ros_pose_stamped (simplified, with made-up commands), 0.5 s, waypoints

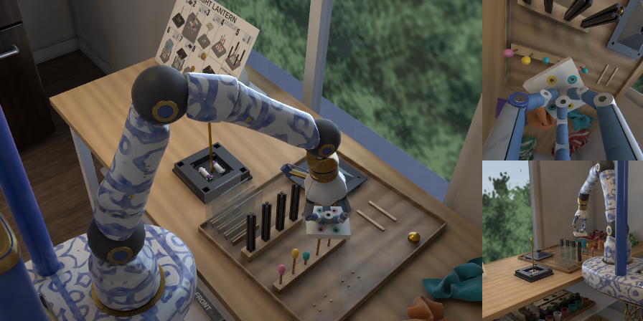R 481 -171 197, 18 -3 -98, 97 -15 18, 19, tips 0 -17 145, 15 8 145, -16 8 145. Base. Camera -173 -707 1135, 45 58 -68, 79 -61 0
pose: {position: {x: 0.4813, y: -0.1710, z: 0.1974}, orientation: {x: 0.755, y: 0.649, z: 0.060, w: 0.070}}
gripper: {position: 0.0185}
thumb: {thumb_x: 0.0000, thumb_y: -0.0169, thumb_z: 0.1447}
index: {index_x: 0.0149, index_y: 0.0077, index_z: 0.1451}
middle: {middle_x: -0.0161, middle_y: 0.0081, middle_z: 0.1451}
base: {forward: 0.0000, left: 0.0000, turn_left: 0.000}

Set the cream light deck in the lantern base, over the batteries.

pose: {position: {x: 0.5086, y: 0.0165, z: 0.2481}, orientation: {x: 0.877, y: 0.474, z: 0.040, w: 0.076}}
gripper: {position: 0.0040}
thumb: {thumb_x: 0.0000, thumb_y: -0.0115, thumb_z: 0.1422}
index: {index_x: 0.0070, index_y: 0.0040, index_z: 0.1412}
middle: {middle_x: -0.0068, middle_y: 0.0040, middle_z: 0.1410}
base: {forward: 0.0000, left: -0.0001, turn_left: 0.000}
